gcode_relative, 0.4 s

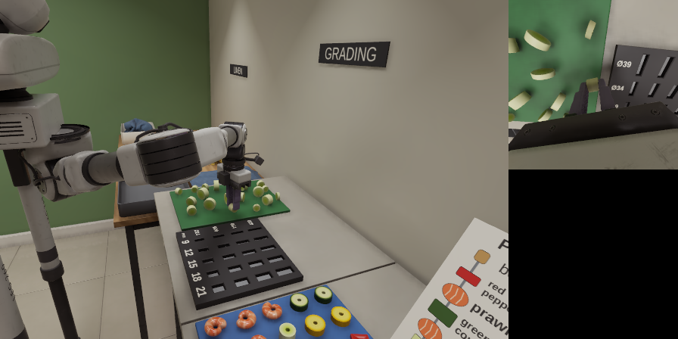R 661 25 56, 0 0 -100, 32 -95 0, 20. Base. Camera 408 -770 492, 35 87 -36, 93 -36 3

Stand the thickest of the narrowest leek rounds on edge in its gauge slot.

G91 G1 X-33.0 Y-75.8 Z26.3 A-0.4 B-0.4 C-4.7 S17.6
